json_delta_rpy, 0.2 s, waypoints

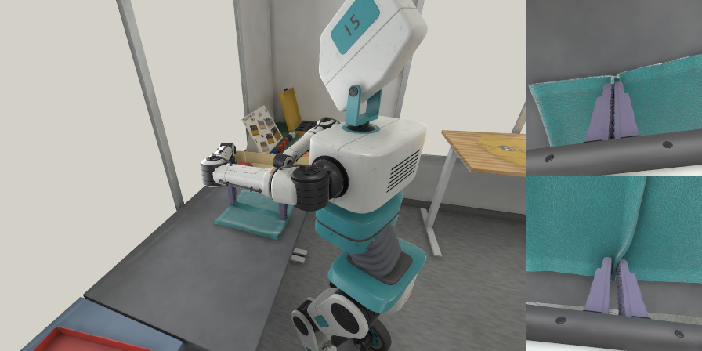R 339 58 20, 0 2 -100, 43 -90 -2, 10. L 572 166 36, -3 5 -100, 44 -90 -5, 3. Base. Camera -271 631 676, 69 -54 -47, -64 -77 -6

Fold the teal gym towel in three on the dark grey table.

{"right": {"position": {"x": 0.2, "y": 1.0, "z": 9.7}, "grip": 0.04}, "left": {"position": {"x": 0.1, "y": 0.0, "z": 0.0}, "rotation": {"roll": 0.0, "pitch": 0.1, "yaw": 0.0}, "grip": 0.00}, "base": {"forward": 0.0, "left": 0.1, "turn_left": 0.0}}
